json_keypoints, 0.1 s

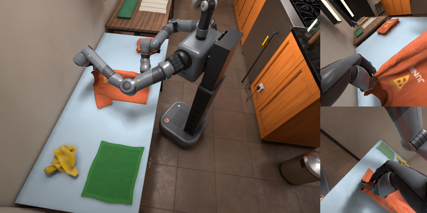R 289 226 930, 0 0 -100, -50 86 0, 0, tips 17 43 121, 25 58 124, 6 59 124, -13 54 121. L 608 410 933, 0 0 -100, -50 86 0, 1, tips 18 -42 121, 25 -60 124, 6 -60 124, -13 -54 121. Base. Camera -284 856 1841, 31 -44 -84, -79 -61 2
{"right": {"points": [289.9, 226.7, 1050.3, 294.5, 217.8, 930.3, 284.4, 235.1, 930.3], "thumb": [17.5, 42.5, 121.0], "index": [24.5, 58.4, 124.3], "middle": [5.6, 58.8, 124.2], "ring": [-13.2, 53.9, 121.3]}, "left": {"points": [608.1, 410.5, 1053.5, 602.8, 419.5, 933.4, 613.5, 401.1, 933.5], "thumb": [18.0, -42.1, 121.2], "index": [24.7, -59.8, 124.5], "middle": [5.6, -59.8, 124.1], "ring": [-13.2, -54.3, 121.4]}, "base": [0.0, 0.0, 0.000]}

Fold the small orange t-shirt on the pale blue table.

{"right": {"points": [293.9, 220.7, 1060.1, 298.4, 211.8, 940.1, 288.3, 229.1, 940.1], "thumb": [20.4, 61.5, 112.0], "index": [23.5, 43.4, 118.3], "middle": [5.6, 51.5, 121.1], "ring": [-13.4, 54.4, 121.2]}, "left": {"points": [611.8, 405.4, 1063.2, 606.8, 413.9, 943.2, 616.9, 396.6, 943.2], "thumb": [20.0, -60.8, 112.8], "index": [23.6, -44.7, 118.4], "middle": [5.6, -52.3, 120.9], "ring": [-13.3, -54.1, 121.3]}}
